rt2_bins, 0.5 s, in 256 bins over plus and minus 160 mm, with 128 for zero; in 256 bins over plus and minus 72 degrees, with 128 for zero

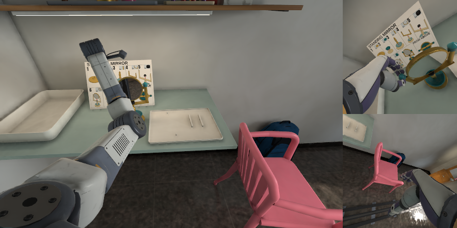R 419 -269 304, 0 0 -100, 99 17 0, 96, tips 15 -12 123, 21 106 124, 4 106 125, -13 107 122, -28 104 102. L 509 701 233, 0 0 -100, -64 -77 0, 14, tips 15 -32 124, 24 -60 125, 7 -61 125, -10 -43 56, -22 -42 50. Base. Head 36 36. Camera 121 51 569, 65 47 -59, 59 -81 0

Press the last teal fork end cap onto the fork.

0 128 128 128 128 128 128 0 128 128 128 128 128 128 128 128 128 128 128 128 128 128 128 128 128 119 128 129 128 254 128 128 128 128 128 128 128 128 128 128 128 128 128 128 128 128 128 128 128 128
